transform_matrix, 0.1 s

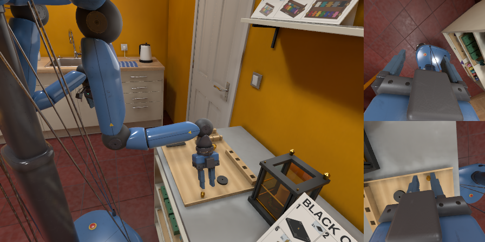R 272 -508 82, -23 -34 -91, -82 57 0, 32. L 302 239 157, 21 2 -98, 10 -99 0, 94. Base. Camera -267 -736 671, 72 50 -48, 59 -80 6
right matrix: -0.522 -0.821 -0.231 0.272 -0.748 0.571 -0.339 -0.508 0.410 -0.004 -0.912 0.082; gripper: 0.032
left matrix: 0.974 0.101 0.205 0.302 0.098 -0.995 0.023 0.239 0.206 -0.002 -0.978 0.157; gripper: 0.094
base: 0.000 0.000 0.000

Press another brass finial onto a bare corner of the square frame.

right matrix: -0.527 -0.818 -0.232 0.267 -0.745 0.575 -0.338 -0.501 0.409 -0.005 -0.912 0.066
